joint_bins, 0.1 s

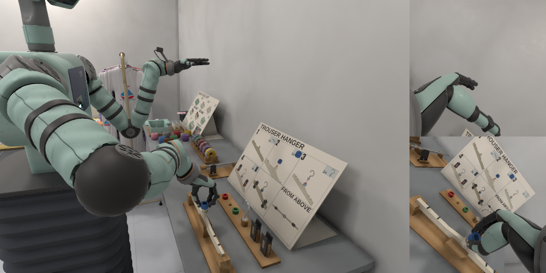R joints 46 64 -75 123 44 -77 104, 401 -210 114, 0 -1 -100, 100 5 0, 15, tips 13 25 104, 18 52 105, 3 54 105. L joints 28 8 8 134 39 -77 109, 490 177 508, 64 -77 5, -76 -64 -10, 81, tips 13 10 103, 18 -89 104, 3 -89 105. Torso joints 443. Base. Camera 233 -756 539, 27 90 -34, 96 -28 2

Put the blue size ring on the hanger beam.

128 128 128 127 128 128 128 1 128 128 128 128 128 128 128 128 128 128 128 128 128 128 128 128 255 128 128 128 128 128 128 128 128 128 128 128 128 128
